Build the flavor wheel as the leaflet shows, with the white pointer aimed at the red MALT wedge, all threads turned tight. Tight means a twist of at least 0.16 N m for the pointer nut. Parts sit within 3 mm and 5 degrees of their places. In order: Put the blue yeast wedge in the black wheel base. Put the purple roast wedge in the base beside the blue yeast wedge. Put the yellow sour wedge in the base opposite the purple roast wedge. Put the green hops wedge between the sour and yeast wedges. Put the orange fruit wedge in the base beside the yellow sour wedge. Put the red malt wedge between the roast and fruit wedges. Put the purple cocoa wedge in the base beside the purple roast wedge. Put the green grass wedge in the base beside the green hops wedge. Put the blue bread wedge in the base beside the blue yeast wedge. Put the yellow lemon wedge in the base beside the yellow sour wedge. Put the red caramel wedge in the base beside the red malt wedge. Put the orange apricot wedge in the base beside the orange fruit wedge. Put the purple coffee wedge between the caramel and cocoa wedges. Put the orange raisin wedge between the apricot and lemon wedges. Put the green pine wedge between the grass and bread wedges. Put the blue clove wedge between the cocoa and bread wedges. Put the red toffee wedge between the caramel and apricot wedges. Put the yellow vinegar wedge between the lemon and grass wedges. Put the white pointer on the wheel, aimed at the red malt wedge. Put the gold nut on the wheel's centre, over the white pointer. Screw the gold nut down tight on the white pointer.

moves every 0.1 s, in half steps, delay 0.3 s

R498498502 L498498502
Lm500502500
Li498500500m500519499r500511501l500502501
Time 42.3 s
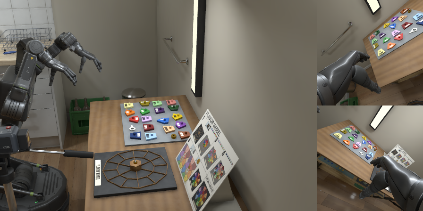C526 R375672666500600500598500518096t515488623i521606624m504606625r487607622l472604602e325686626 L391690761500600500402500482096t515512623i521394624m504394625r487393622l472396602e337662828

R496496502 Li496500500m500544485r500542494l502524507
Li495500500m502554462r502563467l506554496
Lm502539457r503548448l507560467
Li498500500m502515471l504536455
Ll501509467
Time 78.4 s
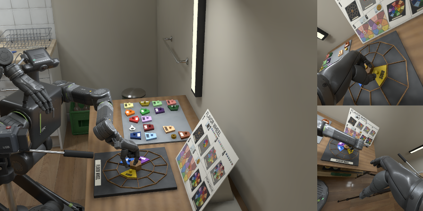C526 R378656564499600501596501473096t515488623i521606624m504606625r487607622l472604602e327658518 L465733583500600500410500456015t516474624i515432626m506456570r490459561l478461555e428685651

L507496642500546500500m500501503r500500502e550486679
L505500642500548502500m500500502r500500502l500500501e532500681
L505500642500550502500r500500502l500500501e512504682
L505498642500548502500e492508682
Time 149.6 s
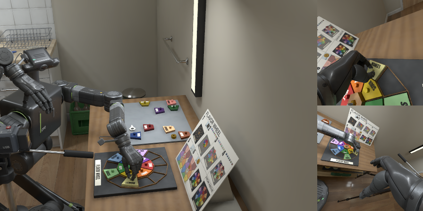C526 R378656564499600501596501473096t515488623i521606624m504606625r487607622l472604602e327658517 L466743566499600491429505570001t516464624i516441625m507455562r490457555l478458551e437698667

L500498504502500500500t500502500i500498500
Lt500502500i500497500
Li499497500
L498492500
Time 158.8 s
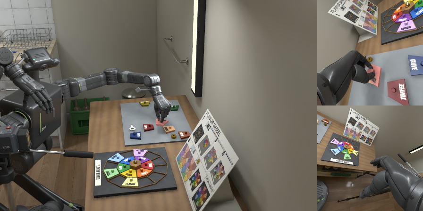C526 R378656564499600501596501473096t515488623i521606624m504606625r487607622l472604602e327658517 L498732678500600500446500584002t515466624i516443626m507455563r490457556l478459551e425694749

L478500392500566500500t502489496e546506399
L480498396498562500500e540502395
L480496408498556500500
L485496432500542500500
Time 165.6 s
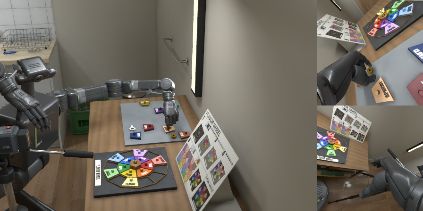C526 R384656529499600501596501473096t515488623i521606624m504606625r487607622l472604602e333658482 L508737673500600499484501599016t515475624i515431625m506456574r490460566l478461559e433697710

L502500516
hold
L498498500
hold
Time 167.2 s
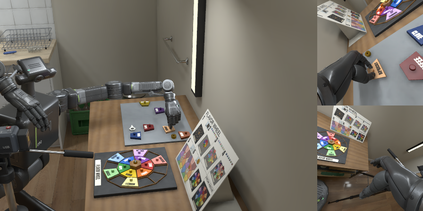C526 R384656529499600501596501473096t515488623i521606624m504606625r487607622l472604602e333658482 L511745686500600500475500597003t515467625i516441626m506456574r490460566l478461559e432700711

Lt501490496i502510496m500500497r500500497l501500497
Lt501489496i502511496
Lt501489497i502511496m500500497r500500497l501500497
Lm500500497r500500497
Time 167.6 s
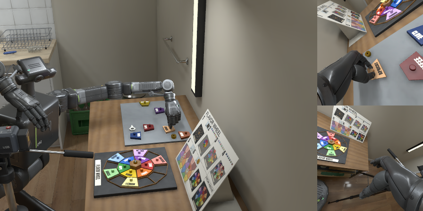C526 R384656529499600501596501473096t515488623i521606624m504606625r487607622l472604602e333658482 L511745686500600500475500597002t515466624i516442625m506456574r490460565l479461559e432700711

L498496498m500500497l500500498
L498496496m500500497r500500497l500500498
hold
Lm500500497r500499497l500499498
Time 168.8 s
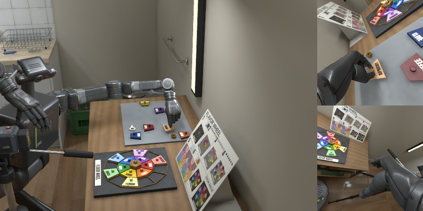C526 R384656529499600501596501473096t515488623i521606624m504606625r487607622l472604602e333658482 L511742686500600500475500597002t515465624i516442625m507455563r490459557l478459551e432700711

L456450419500442500500
L454472407500436500500
L458490403500434500500
L462498399498432500500e496484504
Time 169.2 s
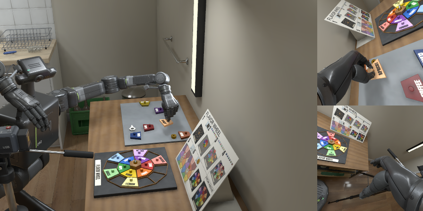C526 R384656529499600501596501473096t515488623i521606624m504606625r487607622l472604602e333658482 L505728675500600500449500586002t515465624i516442625m507455562r490457556l478458551e424695721

L466498397498432500500
L468496395498432500500
L472496391498430500500
L476498390498430500500
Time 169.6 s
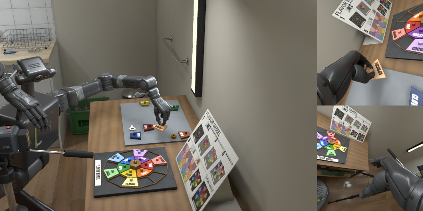C526 R384656529499600501596501473096t515488623i521606624m504606625r487607622l472604602e333658482 L499728659500600500420500560002t515465624i516442625m507455562r490457556l478458551e421693724

L480496390498430500500
L484496388500430500500e575476380
L486496384500430500500e571474362
L490496384500432500500e561478349
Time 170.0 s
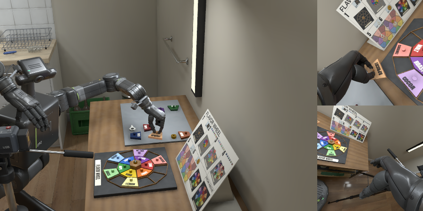C526 R384656529499600501596501473096t515488623i521606624m504606625r487607622l472604602e333658482 L493727638500600500402500519002t515465624i516442625m507455562r490457556l478458551e430690714

L491498382500432500500e548486333
L495500378500432500500e532478321
L497500378500434500500e510462318
L501502382500436500500e490466316
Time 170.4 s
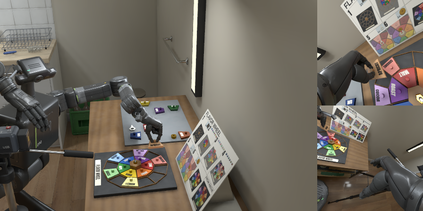C526 R384656529499600501596501473096t515488623i521606624m504606625r487607622l472604602e333658482 L491727615500600499404500472002t515465624i516442625m507455562r490457556l478458551e444686689

L504506390500440500500e474492323
L504524404500448500500e465524339
L504538424500460498500e461544361
L503538452498474498500
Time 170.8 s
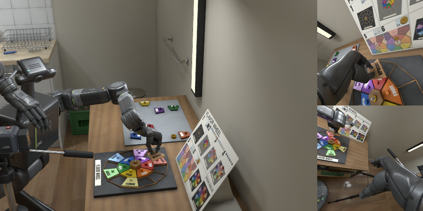C526 R384656529499600501596501473096t515488623i521606624m504606625r487607622l472604602e333658482 L491728591500600500426500433002t515465624i516442625m507455562r490457556l478458551e447680654

L502530478498486498500
hold
L500504502
hold
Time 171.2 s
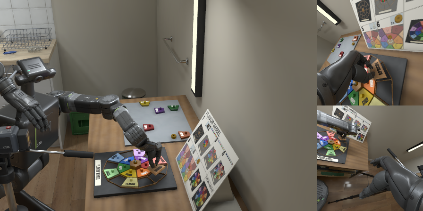C526 R384656529499600501596501473096t515488623i521606624m504606625r487607622l472604602e333658482 L492735577500600500445500417002t515465624i516442625m507455562r490457556l478458551e439687626

L498498502
hold
hold
hold
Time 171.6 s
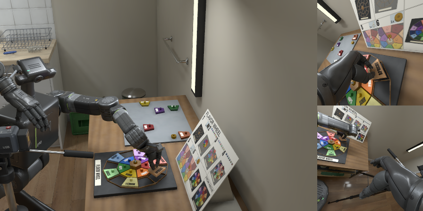C526 R384656529499600501596501473096t515488623i521606624m504606625r487607622l472604602e333658482 L492736577500600499445500416002t515465624i516442625m507455562r490457556l478458551e439688625

L500498506
hold
hold
hold
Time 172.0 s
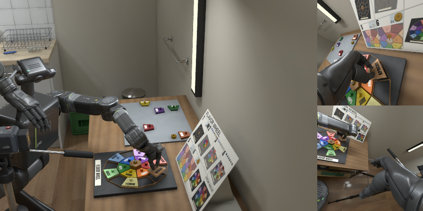C526 R384656529499600501596501473096t515488623i521606624m504606625r487607622l472604602e333658482 L492736577500600499445500416002t515465624i516442625m507455562r490457556l478458551e439688625

L496510500498500496500
L496522498494500490500
L496530500492500488500
L496524502492500490500
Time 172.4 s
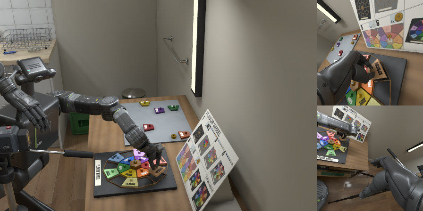C526 R384656529499600501596501473096t515488623i521606624m504606625r487607622l472604602e333658482 L492736577501600499445500416002t515465624i516442625m507455562r490457556l478458551e439688625

L492516506
L488508506500500500500t502492498i501508498
L496506504506500510500t500497499i500503499
L502506500510500516500t500501500i500499500
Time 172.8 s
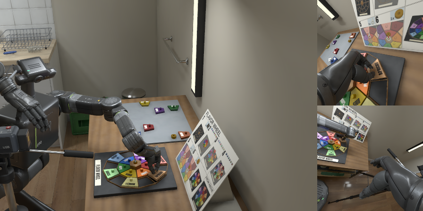C526 R384656529499600501596501473096t515488623i521606624m504606625r487607622l472604602e333658482 L492742577507600495445499416002t515465624i516442625m507455562r490457556l478458551e441690629

L502506498510500514500t500501500
L500500500t500502500i500498500
Lt500502500
Li500499500
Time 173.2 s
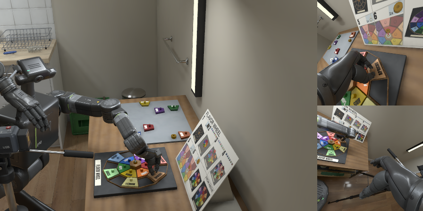C526 R384656529499600501596501473096t515488623i521606624m504606625r487607622l472604602e333658482 L491744577500600500445500416004t515466624i516440626m507455562r490457556l478458551e439692625

Li500498500m500500501r500501501l500500501
L498490502498500498500t500501500i499498500m500501505r500502504l501502503
L498480502m500501504r500501503l501503504
L498468512t500506500i499495500m500501507r500501506l500501504
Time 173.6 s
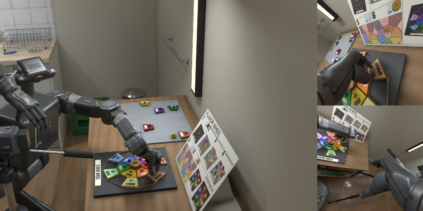C526 R384656529499600501596501473096t515488623i521606624m504606625r487607622l472604602e333658482 L491744577499600501445500416006t515468624i516439626m507455562r490457556l478458551e439692625

L499462530498498500500t500506501i500494500l500500503
L501468560498496500500t500505500i500495500m499499504l500500503e525472565
L502482594500494500500m499500502r500500502e530462595
L505494622500492500500t500501500m500500502r500500502e528454615
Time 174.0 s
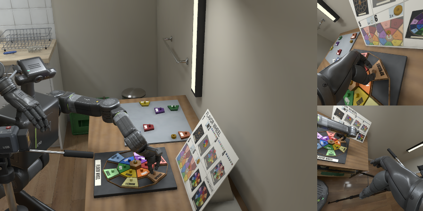C526 R384656529499600501596501473096t515488623i521606624m504606625r487607622l472604602e333658482 L491740578500600500445500416011t515472624i515435626m507457569r490459562l478460556e440690626

L503498634500492500500m500500502l501500501e521460626
L503500640500492502500m500500502r500500501l501500501e509454624
L501500640500490502500r500501501e498452614
L503498640500490502500l500501501e490460612
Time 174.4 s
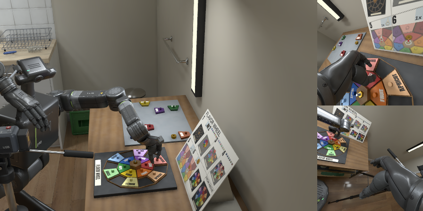C526 R384656529499600501596501473096t515488623i521606624m504606625r487607622l472604602e333658482 L492737596501600499449500414017t515475624i516431626m506456573r490459565l478460558e445684643

L503498638500490502500e486484614
L503498640500490500500e481496616
L503498640500490500500e474496609
L503500640502492500500
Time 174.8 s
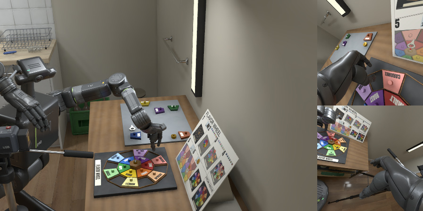C526 R384656529499600501596501473096t515488623i521606624m504606625r487607622l472604602e333658482 L493737623500600499454499411017t515475624i515431626m506456574r490460566l479461559e446675667

L503500640502492502500
L503498636500490500500
L503500638500490500500e456508589
L503498638500490500500e452508583
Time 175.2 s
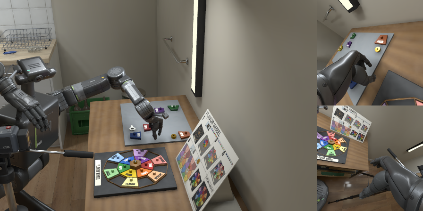C526 R384656529499600501596501473096t515488623i521606624m504606625r487607622l472604602e333658482 L494737650500600499459499409017t515475624i515431626m506456574r490460566l478461560e441674690

L501498638500492500500e448512577
L501498636500492500500e450524573
L503500636502492500500e451526563
L503500636502490500500e453524555
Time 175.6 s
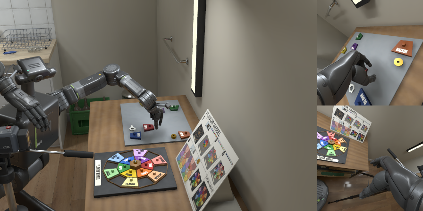C526 R384656529499600501596501473096t515488623i521606624m504606625r487607622l472604602e333658482 L495738681500600499466499406017t515475624i515431626m506456574r490460566l478461560e430677712

L503498636502490500500e455518547
L503498636500490498500e457516541
L503498636500490498500
L503500634500490500500
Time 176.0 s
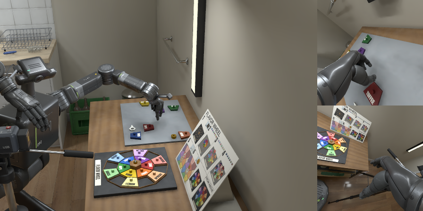C526 R384656529499600501596501473096t515488623i521606624m504606625r487607622l472604602e333658482 L496738708500600499472499404017t515475624i515431626m506456574r490460566l478461560e420682723

L503500628502492500500
L502502610502494500500
L500502578502496498500
L501502544502496498500
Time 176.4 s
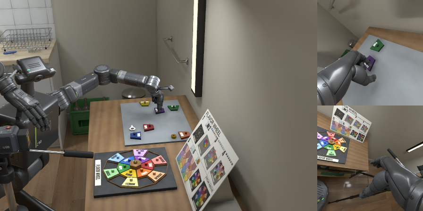C526 R384656529499600501596501473096t515488623i521606624m504606625r487607622l472604602e333658482 L497738731500600498477498403017t515475624i515431626m506456574r490460566l478461560e415684728

hold
L500498502
hold
L498498498500500500500
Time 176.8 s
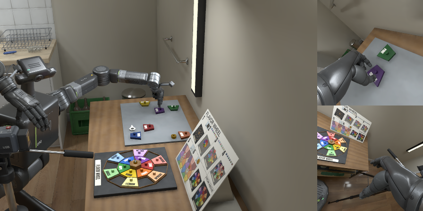C526 R384656529499600501596501473096t515488623i521606624m504606625r487607622l472604602e333658482 L497739746500600499480499402017t515475624i515431626m506456574r490460566l478461560e413686730

Lt500499500i499501500
L498506496t500495499i500505499m500500499
L498514494t500497500i500503500m500500501
L498522494502502502500t500496500i500505500m500500501
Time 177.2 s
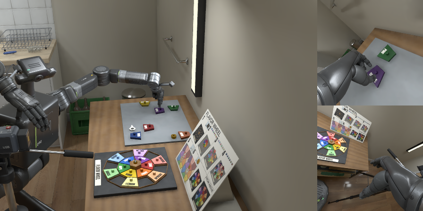C526 R384656529499600501596501473096t515488623i521606624m504606625r487607622l472604602e333658482 L497739746500600499480499402017t515475624i515431626m506456574r490460566l478461560e413686730

L500522496t500497500i500504500
L500518496t500496500i500505500
L498512498t500496500i500505500
L498506498t500496500i500505500e502494500
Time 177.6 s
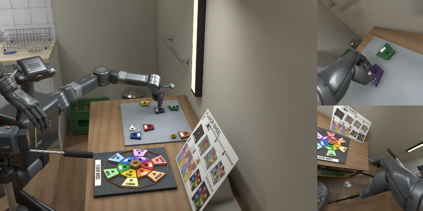C526 R384656529499600501596501473096t515488623i521606624m504606625r487607622l472604602e333658482 L497743745499600500480500402010t515471624i515435626m506457575r490460566l478461560e413687730

Lt500496500i501506500
Lt500501500i501506500
Lt501497499i501504498m500500499
Lt501492497i501507496m500500497r500499498l501499498
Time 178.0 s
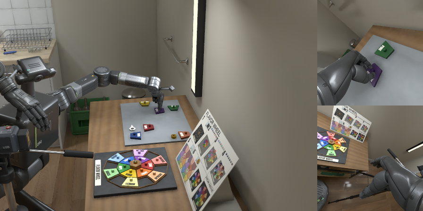C526 R384656529499600501596501473096t515488623i521606624m504606625r487607622l472604602e333658482 L497745745499600500480500402003t515467624i516441626m506456575r490460566l478461560e414687730

Lt501486496i501509496r500500497
Lt500491498i501506498m500500497r500500497l501499497
Lt500496499i500504499m500500497r500500497
Lm500500497r500500497l500500498
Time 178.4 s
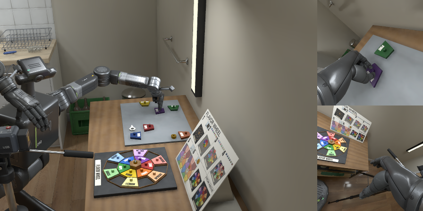C526 R384656529499600501596501473096t515488623i521606624m504606625r487607622l472604602e333658482 L497745745499600500480500402002t515466624i516443625m506456573r490460565l479461558e414687729

L500496496i501505499m500500497l500500498
L500496494m500500497r500499498
hold
hold
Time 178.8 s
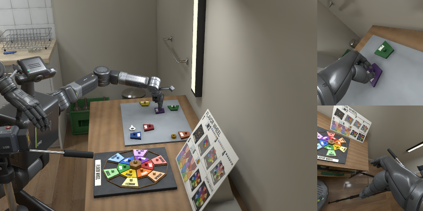C526 R384656529499600501596501473096t515488623i521606624m504606625r487607622l472604602e333658482 L497745745499600500480500402002t515466624i516442625m506456569r490460561l479460555e414687729

hold
L498482500500500498500
L498466496
L498446482500508498500
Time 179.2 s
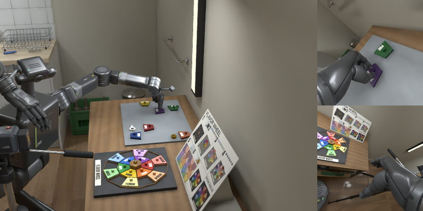C526 R384656529499600501596501473096t515488623i521606624m504606625r487607622l472604602e333658482 L497745744499600500480500402002t515466624i516442626m506456567r490459560l479460554e414687729

L495442460500520500500
L492452424500538500500
L490472392500554500500
L489488372500564500500
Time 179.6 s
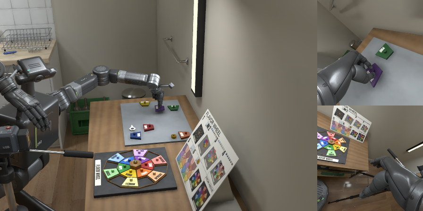C526 R384656529499600501596501473096t515488623i521606624m504606625r487607622l472604602e333658482 L497738742500600500476500403002t515466624i516442626m506456567r490459560l479460554e413686730

L489496364500568500500t502494498l500499499e484502506
L489498360498570500500t502493498i501506498m500500499r500499499e490496504
L489498358498572500500t502492498i501508497m500499498r500499498l500499498e500492498
L489498360498570500500t501491498i501509497m500500497r500499498
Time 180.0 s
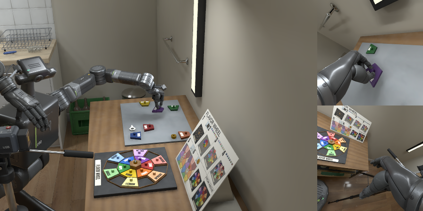C526 R384656529499600501596501473096t515488623i521606624m504606625r487607622l472604602e333658482 L495733721500600500443500418002t515466624i516442626m506456567r490459560l479460554e408686733

L489498360500570500500t501490497i501509497m500500497r499499498l500499498
L489498360500570500500t501489497i502510497m500500498r499499498
L489498360498570500500
L489498360498572502500e533478473
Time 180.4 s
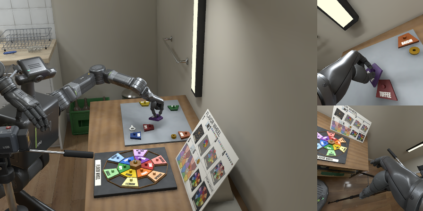C526 R384656529499600501596501473096t515488623i521606624m504606625r487607622l472604602e333658482 L493733694501600500412501453002t516466624i516443625m506456564r490458558l478459552e408685733

L489498360498572502500e539476465
L489498360500570500500e545474459
L489500360498570500500e551484453
L489498360498572500500e555482443
